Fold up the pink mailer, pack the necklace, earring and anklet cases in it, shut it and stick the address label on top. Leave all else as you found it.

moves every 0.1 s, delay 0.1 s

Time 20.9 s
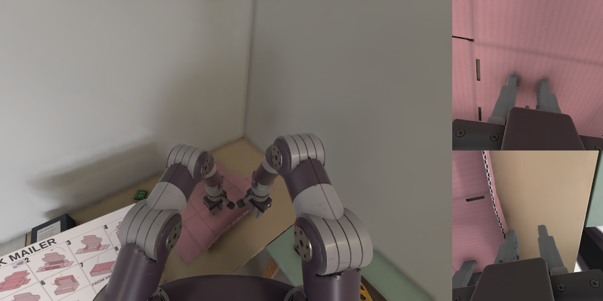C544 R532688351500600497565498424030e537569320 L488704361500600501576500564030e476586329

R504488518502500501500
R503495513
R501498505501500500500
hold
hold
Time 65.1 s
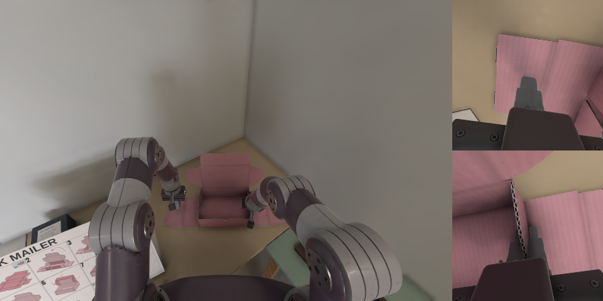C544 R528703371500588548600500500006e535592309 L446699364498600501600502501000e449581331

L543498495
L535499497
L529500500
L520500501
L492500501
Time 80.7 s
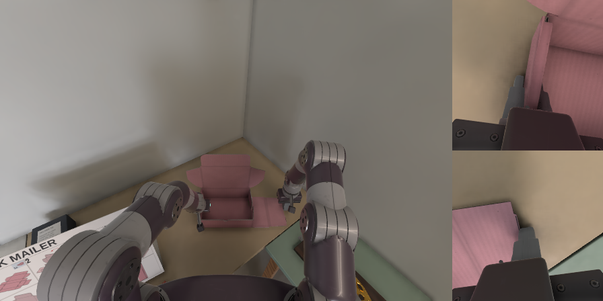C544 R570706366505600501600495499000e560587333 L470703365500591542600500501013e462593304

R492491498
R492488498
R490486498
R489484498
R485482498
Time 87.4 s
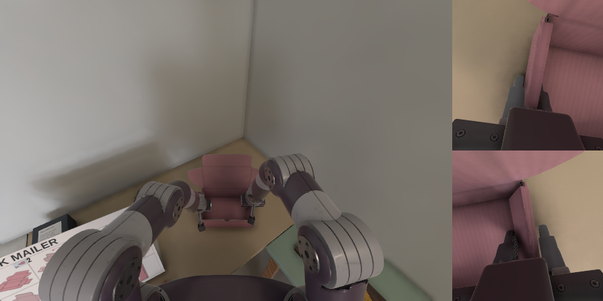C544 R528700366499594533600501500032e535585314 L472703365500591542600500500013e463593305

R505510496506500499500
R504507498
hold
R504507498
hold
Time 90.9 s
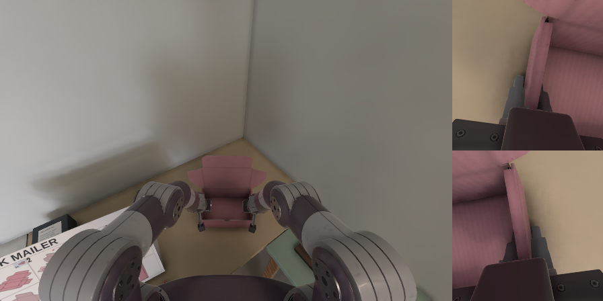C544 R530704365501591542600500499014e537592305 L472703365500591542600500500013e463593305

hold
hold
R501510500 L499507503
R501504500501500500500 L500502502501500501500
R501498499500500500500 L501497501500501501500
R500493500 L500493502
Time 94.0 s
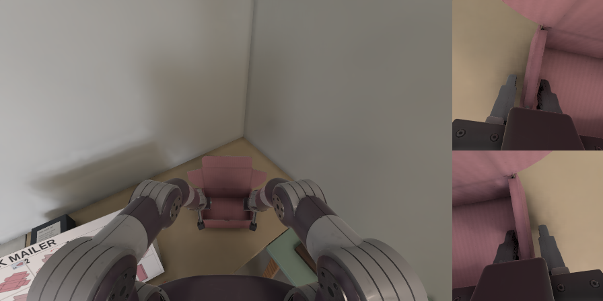C544 R530698363501592540600500498032e537588302 L472698364500591540600500500032e462589302

R500467498491500499500 L500471500493500500500
R500477498489500499500 L499479500491501500500
R499483497488499499500e497475524 L499484499490501500500e502481523
R498484495488499500500 L499486497490500501500
R497483493488499501500 L500484495490500500500
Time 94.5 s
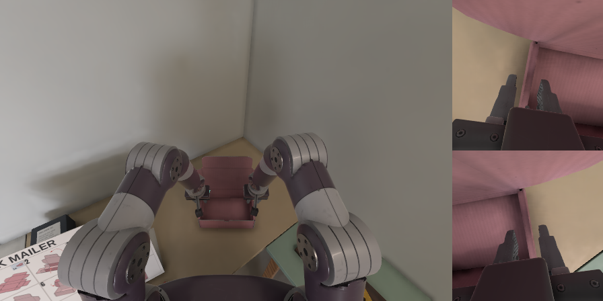C544 R529684362501598522600499499032e535567315 L471685364500596527600500499032e464571312

R490482488489497500500 L499481489489502500500
R476478478489492499500 L496474478485504500500
R465476468490487499500 L492471467485505500500
R460478464493485499500 L489474459490506500500
R468484469495488500500 L490482464494505501500
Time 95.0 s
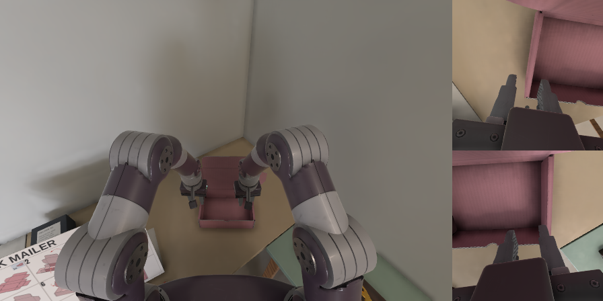C544 R517672352500600503599499514032e531559311 L469673353501600504600499493032e461561309

R485492483497494500500 L495492481
R497498496 L499499495498501501500
hold
hold
hold
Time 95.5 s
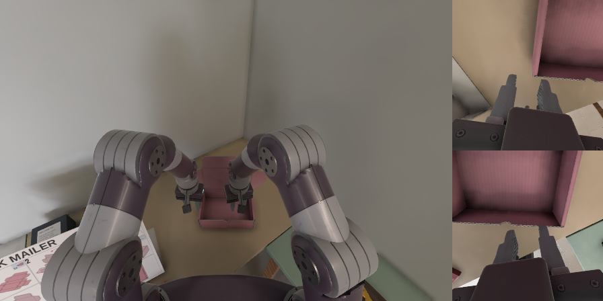C544 R511670346501600500598500522032e526556306 L467670346500600500599500489032e460557304

L500498497
R500498497 L500498497
hold
hold
L500499499
B495494508
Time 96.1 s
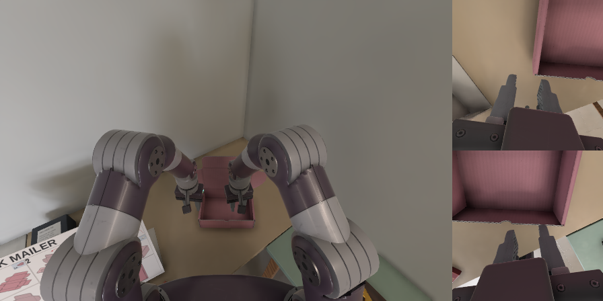C544 R511669346500600500598500522032e527556306 L467669346500600500599500489032e460557304

B486483523
B477472537
B470464547
B467460552
B469461551
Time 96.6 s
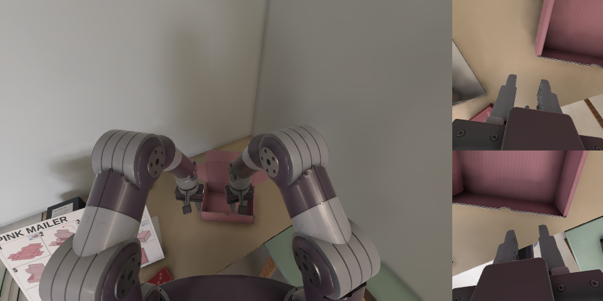C544 R511669345501600500598499522032e528556305 L468669345500600500599500489032e461556303

L499501502 B474467543
B481478530
B491490514
hold
R497500502
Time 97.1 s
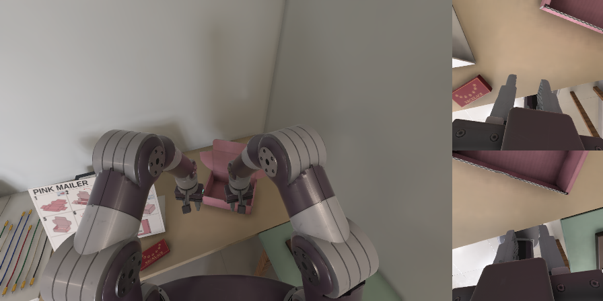C544 R510669346500600500598500522032e525556308 L466669347500600501599501489032e458557306

hold
hold
hold
hold
hold
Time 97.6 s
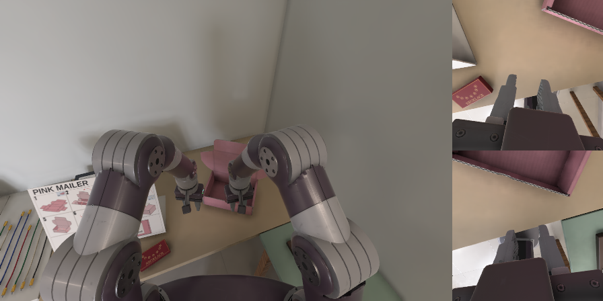C544 R511669346500600500598500522032e527556306 L467669346500600500599500489032e460556304

hold
R482504492500488500540 L479503488500489500538
R465508485500476500540 L458507476500477500500
R458509482500472500536 L449508471500474500500
R458510482500471500500 L449509471500474500500
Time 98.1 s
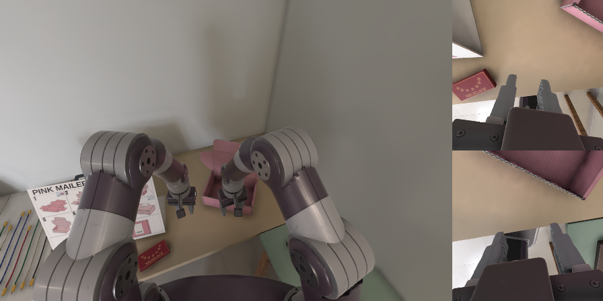C544 R503671343501600500592499539072e521558305 L458671341500600500600500506032e454556302

R459510483500471501500 L451509473500473501500
R460510484500471501500 L451509473500473501500
R460510483500471501500 L451509472500473501500
R459510482500471501500 L451508472499473501500
R458510483500471501500 L451508472499474502500
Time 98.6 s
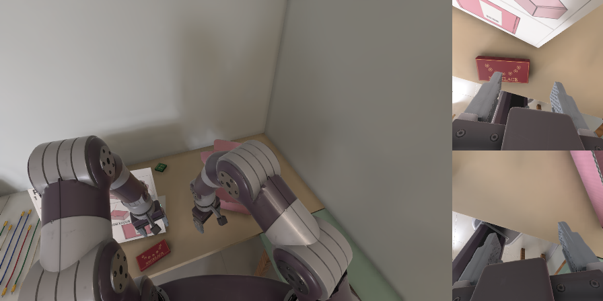C544 R480677334501600500558499581083e507563302 L430676326501600501584498554070e439556298

R459510483499471501500 L450509473500474502500
R459510483499472501500 L451509473499473501500
R459510483500472501500 L451508472499473501500
R459510483500471501500 L450508472499474502500
R459509483500471502500 L450509472499474502500
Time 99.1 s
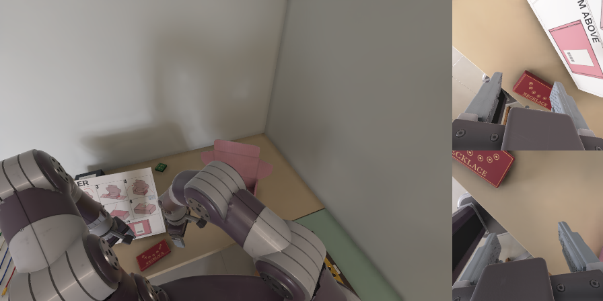C544 R457683325502600500508500600083e494573297 L403682312502600501547499588070e421560292

R459510483500471502500 L451509473499473502500
R459510484500471501500 L451508473499473501500
R459510484500472501500 L450508473499474501500
R461509484500474501500 L450509473499474502500
R477506490500483501500 L450509472499473502500
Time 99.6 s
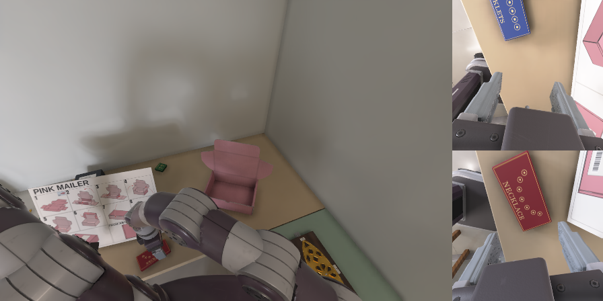C544 R434689316501600500454500589083e482586292 L375687297501600500499500600070e404568283

R493502496 L454508474500475501500
R500499499 L472504484500485501500
hold
hold
L501499500499500501500
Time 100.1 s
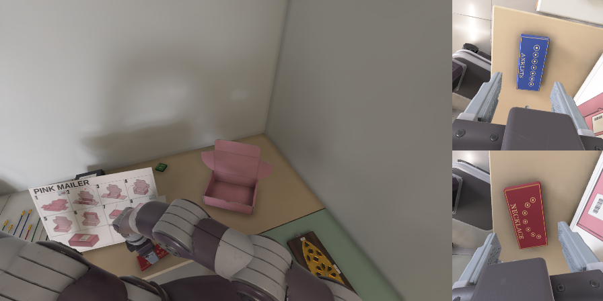C544 R429691314500600500441500581083e479591290 L357691288501600501465500594070e394575277

hold
hold
hold
hold
R502499501 L502499500
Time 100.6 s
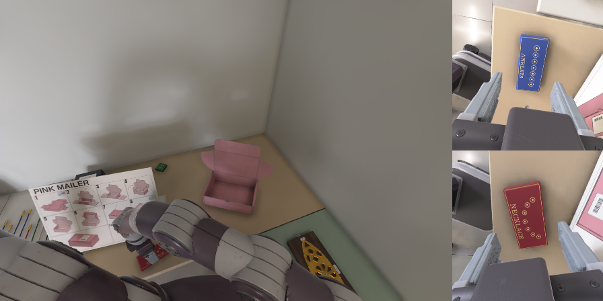C544 R428691314500600500442500581083e479591290 L357691287500600500465500594070e394575277

R503500502 L502499501
R502500501 L502499501
hold
L501499500
hold
R501502499 L500501499500499500500
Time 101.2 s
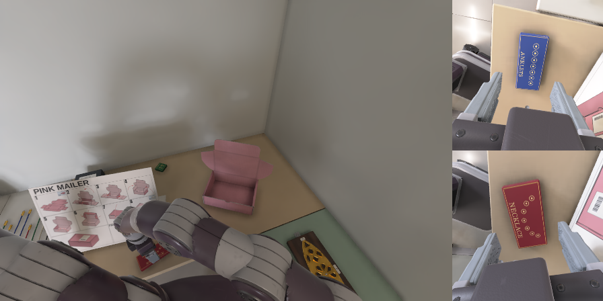C544 R429691314500600500442500581083e479591291 L357691288500600500465500594070e394575277

R498513498500501500500 L496512498501496500500
R495522497500502501500 L493522497501494500500
R496524498 L493523497500496500500
R498521499 L497519498500498501500
R501516499 L500515499500499501500
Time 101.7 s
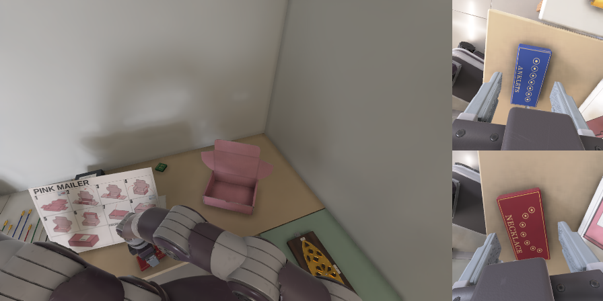C544 R427700314500600500443500582083e478598291 L355700287501600500459500591070e390582277

R501512499 L501512499
R501506499 L501506500
L501501500
hold
hold
R501500500500500500463 L501499499500500500463
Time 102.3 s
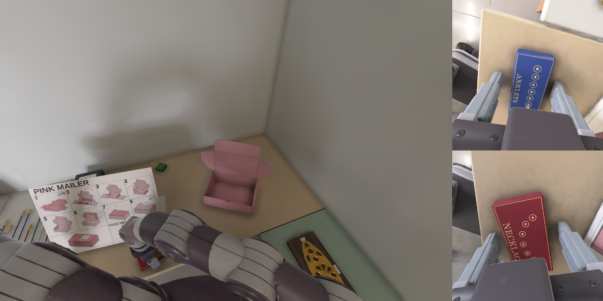C544 R427705314500600500443500582083e476603291 L354705287500600500459500591070e388586278

hold
R501499499
hold
hold
hold
